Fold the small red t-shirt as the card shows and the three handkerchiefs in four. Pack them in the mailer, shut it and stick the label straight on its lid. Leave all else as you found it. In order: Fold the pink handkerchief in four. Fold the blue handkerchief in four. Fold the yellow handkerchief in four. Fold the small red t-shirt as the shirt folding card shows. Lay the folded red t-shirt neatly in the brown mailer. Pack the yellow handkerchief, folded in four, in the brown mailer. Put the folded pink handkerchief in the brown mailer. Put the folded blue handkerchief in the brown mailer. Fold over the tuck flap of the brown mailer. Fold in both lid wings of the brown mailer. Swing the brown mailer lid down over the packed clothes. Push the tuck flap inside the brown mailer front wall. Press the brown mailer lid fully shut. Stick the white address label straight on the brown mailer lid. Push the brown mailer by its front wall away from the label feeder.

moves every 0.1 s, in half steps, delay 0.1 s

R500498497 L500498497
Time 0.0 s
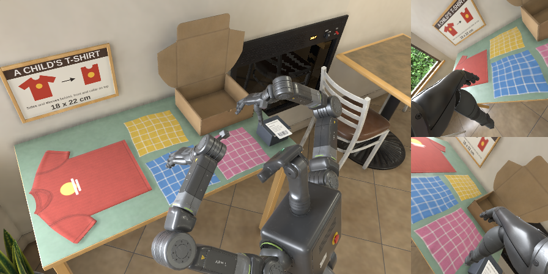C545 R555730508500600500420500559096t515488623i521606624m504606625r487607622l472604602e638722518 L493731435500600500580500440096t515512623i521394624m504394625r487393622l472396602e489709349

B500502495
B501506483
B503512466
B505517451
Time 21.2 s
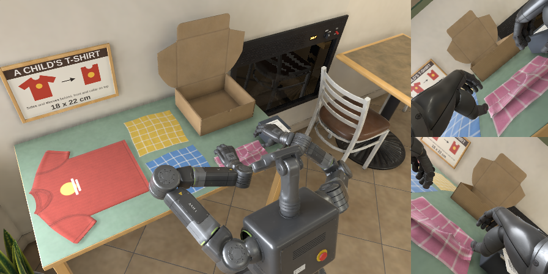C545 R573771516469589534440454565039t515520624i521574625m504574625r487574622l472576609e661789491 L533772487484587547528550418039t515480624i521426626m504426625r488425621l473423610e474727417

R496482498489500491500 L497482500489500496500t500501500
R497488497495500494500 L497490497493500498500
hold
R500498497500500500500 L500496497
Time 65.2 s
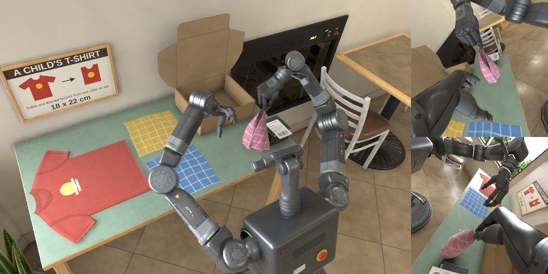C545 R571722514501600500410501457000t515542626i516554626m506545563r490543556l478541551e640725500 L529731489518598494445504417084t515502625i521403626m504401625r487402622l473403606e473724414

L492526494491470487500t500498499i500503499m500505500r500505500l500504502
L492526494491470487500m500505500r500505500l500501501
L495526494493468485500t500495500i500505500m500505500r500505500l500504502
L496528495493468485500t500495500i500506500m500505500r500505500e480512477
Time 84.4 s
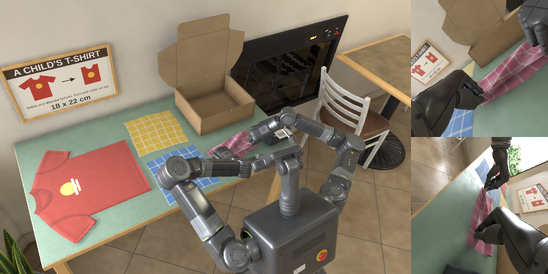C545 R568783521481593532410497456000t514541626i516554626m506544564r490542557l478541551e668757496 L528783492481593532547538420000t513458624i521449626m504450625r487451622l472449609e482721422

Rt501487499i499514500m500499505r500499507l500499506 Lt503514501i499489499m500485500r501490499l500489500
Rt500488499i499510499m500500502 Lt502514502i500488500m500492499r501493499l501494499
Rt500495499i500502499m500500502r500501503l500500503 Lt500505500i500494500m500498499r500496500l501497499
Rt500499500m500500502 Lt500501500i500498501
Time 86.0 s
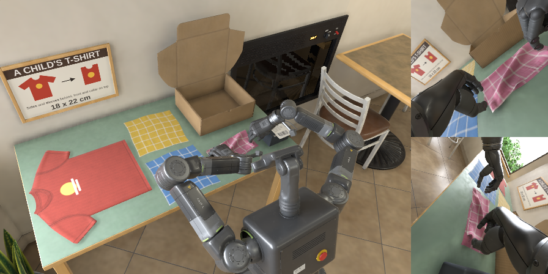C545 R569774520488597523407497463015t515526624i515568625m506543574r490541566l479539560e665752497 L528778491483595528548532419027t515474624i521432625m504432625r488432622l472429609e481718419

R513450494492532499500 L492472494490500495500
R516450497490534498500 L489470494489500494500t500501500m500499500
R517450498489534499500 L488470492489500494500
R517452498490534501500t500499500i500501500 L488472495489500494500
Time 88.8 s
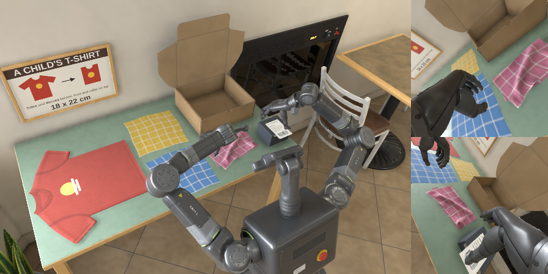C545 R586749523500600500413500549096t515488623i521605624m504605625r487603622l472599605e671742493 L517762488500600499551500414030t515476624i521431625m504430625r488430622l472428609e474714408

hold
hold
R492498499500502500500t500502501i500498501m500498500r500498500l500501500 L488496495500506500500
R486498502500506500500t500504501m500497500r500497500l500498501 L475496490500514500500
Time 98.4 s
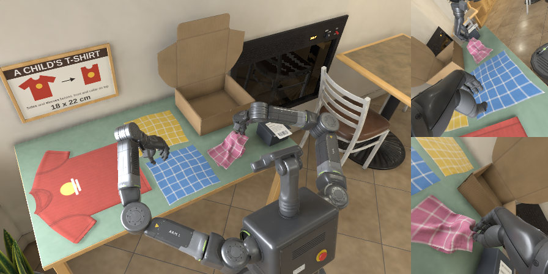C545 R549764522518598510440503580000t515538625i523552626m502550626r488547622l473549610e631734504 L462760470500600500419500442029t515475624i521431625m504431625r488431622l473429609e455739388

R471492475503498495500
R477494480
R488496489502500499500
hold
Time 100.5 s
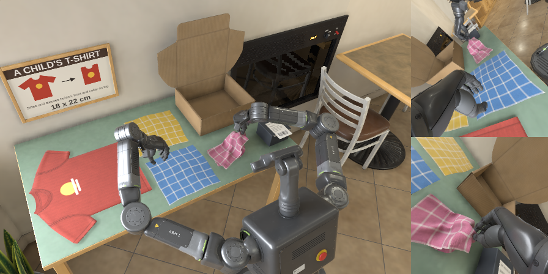C545 R553766525516598509440502580000t515538625i523552626m502550626r488547622l473549610e638737504 L462759470500600500419500442029t515475624i521431625m504431625r488431622l473429609e455739388

R535520525497502508500
R534528524498502507500
R531534523497502505500
R527534522497502505500
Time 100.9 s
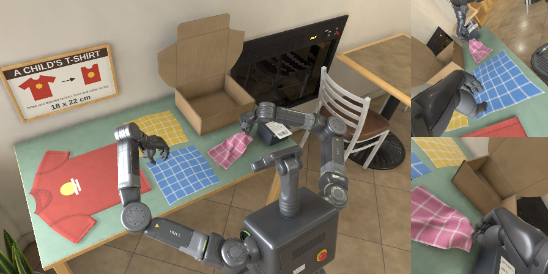C545 R560772530511599507441501581000t515538625i523552626m502550626r488547622l473549610e646741503 L462759470500600500419500442029t515475624i521431625m504431625r488431622l473429609e455739388

R522536516497500505500
R518534511498500504500
R514534507498500504500
R510532505498500504500
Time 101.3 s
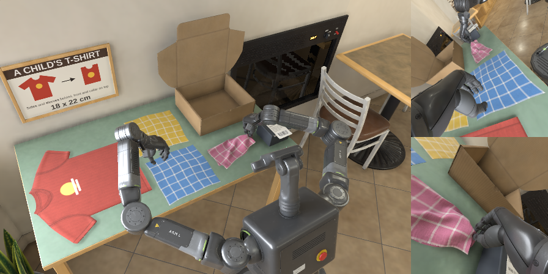C545 R563780533508600505441501581000t515538625i523552626m502550626r488547622l473549610e652746502 L462759470500600500419500442029t515475624i521431625m504431625r488431622l473429609e455739388

R507528505
R505524503498500501500
R503512500
hold
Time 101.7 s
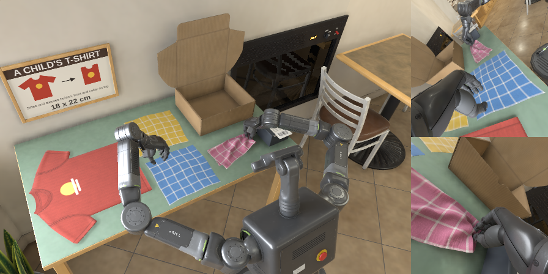C545 R564785534506600503441501581000t515538625i523552626m502550626r488547622l473549610e654749502 L462759470500600500419500442029t515475624i521431625m504431625r488431622l473429609e455739388

hold
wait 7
R502500499
hold
Rt503529488i497486494m503492496r500502500l499502500
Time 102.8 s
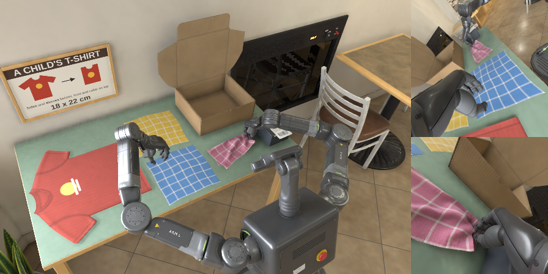C545 R564785534506600503441501581000t515538625i523552626m502550626r488547622l473549610e654749502 L462759470500600500419500442029t515475624i521431625m504431625r488431622l473429609e455739388

R500496497t502512494i498499498m502502498r499511501l496511501
Rt500493499i499512500m501514499r499523502l499517501
Rt500485500i499516500m500516500r500516500l500519500
R502496499t500482500i499517499m501513499r501508499l502512499
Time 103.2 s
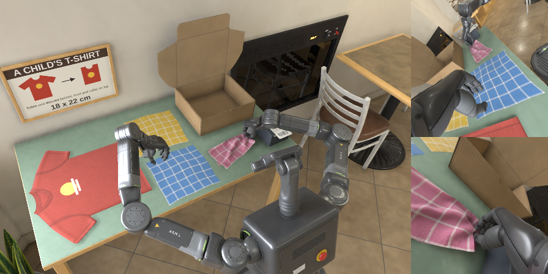C545 R564785534506600503441501581014t515533624i522562626m504562626r487565623l471565611e654749502 L462759470500600500419500442029t515475624i521431625m504431625r488431622l473429609e455739388

Rt500490500i499508499m501508499r501505499
Ri499502500l501503499
Rm500502500
hold
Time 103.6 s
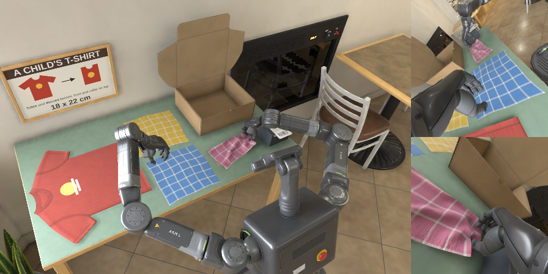C545 R564785534506600503441501581032t515523624i521570626m504570625r488570622l472572609e654749502 L462759470500600500419500442029t515475624i521431625m504431625r488431622l473429609e455739388

R500500500l500501500
hold
hold
hold
R499476493
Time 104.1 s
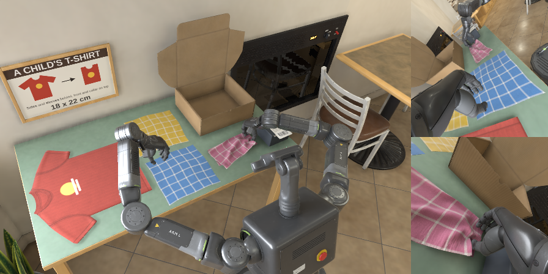C545 R564785534506600503441501581032t515523624i521570626m504570625r488570622l472572609e654749502 L462759470500600500419500442029t515475624i521431625m504431625r488431622l473429609e455739388

R496454490
R492446488500494503500
R490452485498486501500
R490456485498478501500
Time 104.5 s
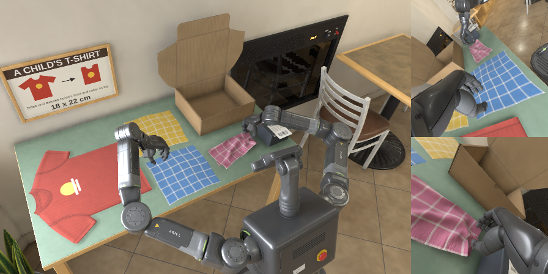C545 R563777532505600504439500579032t515523624i521570626m504570625r488570622l472572609e652746502 L462759470500600500419500442029t515475624i521431625m504431625r488431622l473429609e455739388

R488460484497470503500i500501500m500501501r500501499l500501500
R486462483497466503500
R484468482497466503500t500499500r500501500
R483472480498466504500
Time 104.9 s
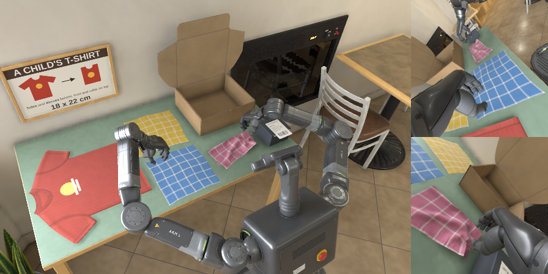C545 R560769529503600503423501564033t515523624i521571626m504571626r488571621l472573609e651745502 L462759470500600500419500442029t515475624i521431625m504431625r488431622l473429609e455739388

R484478482497466503500l500501500e493492501
R486482483497470503500e487498503
R484486485497474503500e485504505
R485494486497476503500e490504504
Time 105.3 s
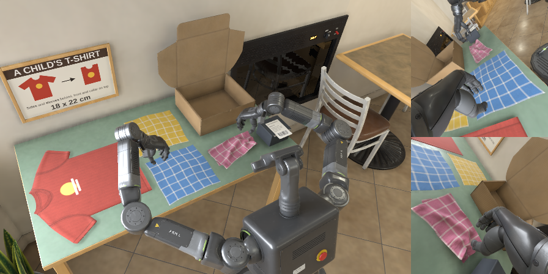C545 R556765526501600501410500544033t515522624i521571626m504571626r488572622l472574609e649744503 L462759470500600500419500442029t515475624i521431625m504431625r488431622l473429609e455739388

R488494489500480503500
hold
R500498497498498501500
hold
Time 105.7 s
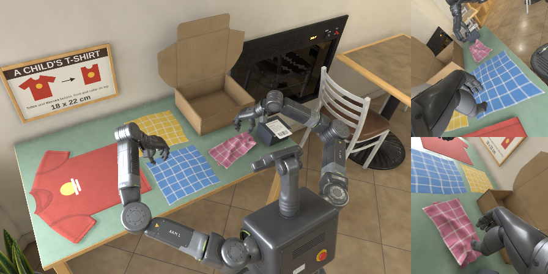C545 R554764524499600501406499534033t515522624i521571626m504571626r488572622l472574609e649744503 L462759470500600500419500442029t515475624i521431625m504431625r488431622l473429609e455739388

R502498499500500500500
R500498497500498500500
R499498496500492500500
R496498493500486500500
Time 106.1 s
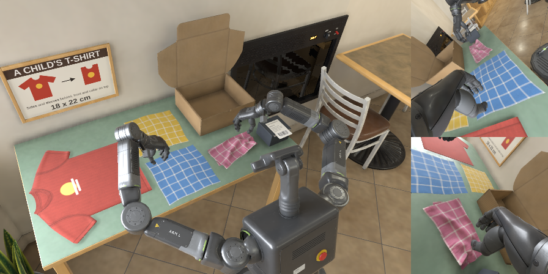C545 R554764524499600500405499532033t515522624i521571626m504571626r488572622l472574609e648745503 L462759470500600500419500442029t515475624i521431625m504431625r488431622l473429609e455739388

R495500491500480500500
R494500490500478500500
R492500488500474500500
R492502488500470500500
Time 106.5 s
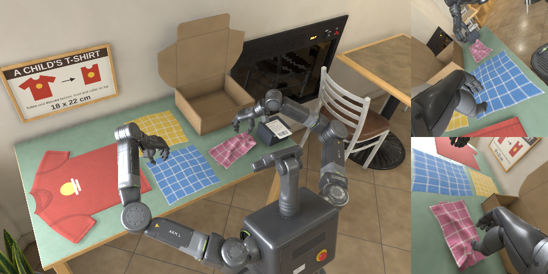C545 R552764522499600500402500518033t515522624i521571626m504571626r488572622l472574609e646746504 L462759470500600500419500442029t515475624i521431625m504431625r488431622l473429609e455739388

R492506488500468500500
R492506488500468500500
R492508488502466499500
R492510488502464499500
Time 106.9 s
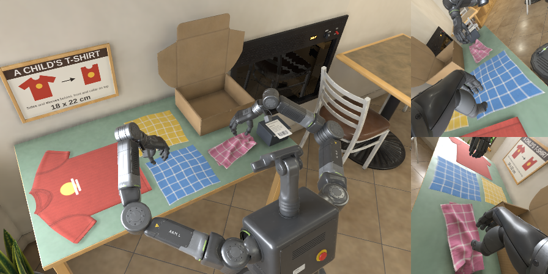C545 R550766520500600500400500494033t515522624i521571626m504571626r488572622l472574609e642748505 L462759470500600500419500442029t515475624i521431625m504431625r488431622l473429609e455739388

R492514488500464500500
R491516489500466500500
R492516491500466500500e471506504
R495518491500466500500
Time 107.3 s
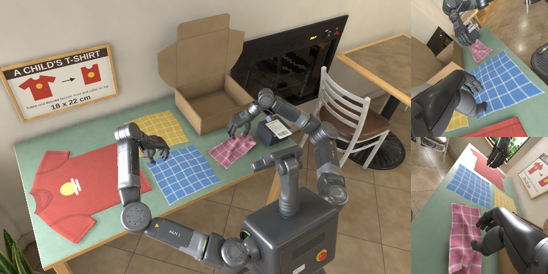C545 R548769518500600500405500468033t515522624i521571626m504571626r488572622l472574609e637750505 L462759470500600500419500442029t515475624i521431625m504431625r488431622l473429609e455739388

R495520491499468498500
R495522491499470498500
R496530493500476500500
R498540494500480500500
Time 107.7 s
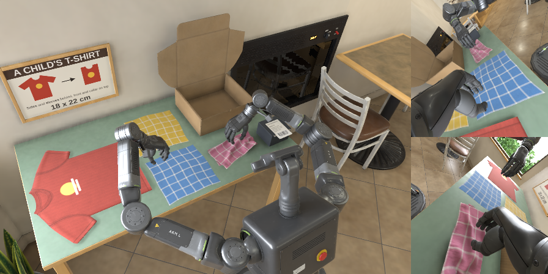C545 R547774516501600500415500447033t515522624i521571626m504571626r488572622l472574609e632753506 L462759470500600500419500442029t515475624i521431625m504431625r488431622l473429609e455739388

R499548496500484500500
R499548496500488500500
R500530497500492500500
hold
